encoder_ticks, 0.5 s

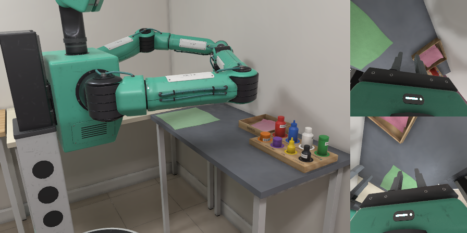R joints 90 20 -84 86 -94 83 110, 655 0 148, 14 18 -97, -68 -70 -23, 34. L joints 104 19 -113 60 -60 70 76, 767 103 148, 7 -25 -97, 66 -72 23, 34. Torso joints 532. Base. Camera -132 -1100 546, 42 85 -33, 89 -46 -5
3075,2272,1089,3026,983,2991,3302,34,3235,2262,765,2734,1369,2843,2918,34,532,0,0,2048

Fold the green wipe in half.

3088,2155,1079,3058,1022,3049,3238,34,3258,2324,758,2822,1329,2915,2726,34,533,0,0,2048
